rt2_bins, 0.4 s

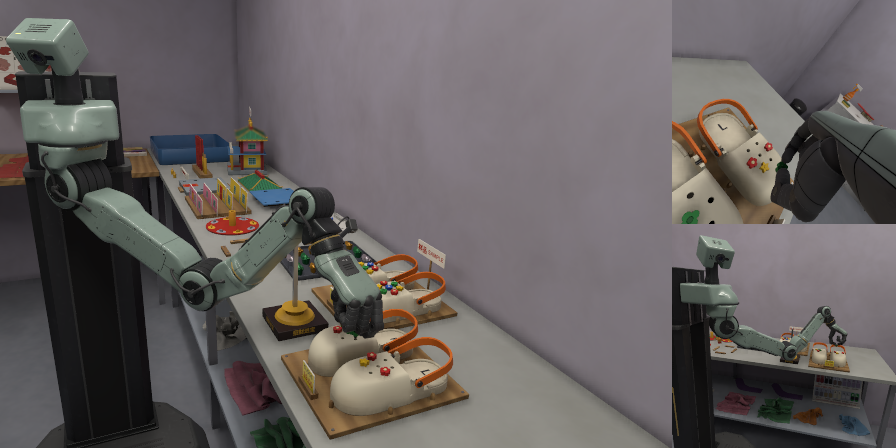R 661 460 145, 0 0 -100, 97 26 0, 3, tips 22 39 129, 24 69 131, 8 54 77, -13 50 69. Base. Camera 1424 42 667, -85 41 -33, 42 91 4

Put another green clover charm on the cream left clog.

0 128 128 112 128 128 128 255 128 128 128 128 128 128 128 128 128 128 128 128 128 128 128
